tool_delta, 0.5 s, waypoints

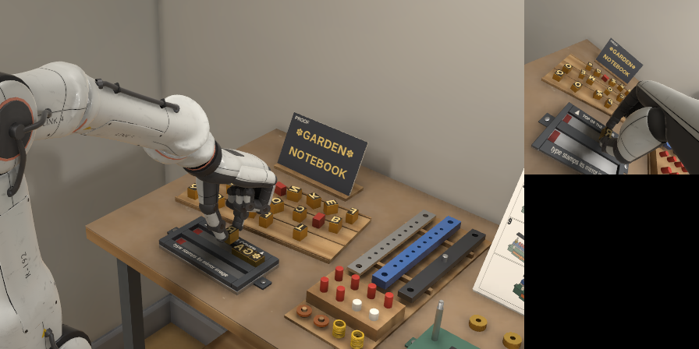R -33 804 1159, 3 100 2, 67 -4 75, 9, tips 21 44 176, 23 84 178, 10 64 90, -14 60 80, -31 59 72. Base. Camera 870, 1 52 86, 100 -3 0

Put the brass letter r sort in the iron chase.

R501501510502501503491t501514496i502488496m500501499r500500500l501500500 B500500500
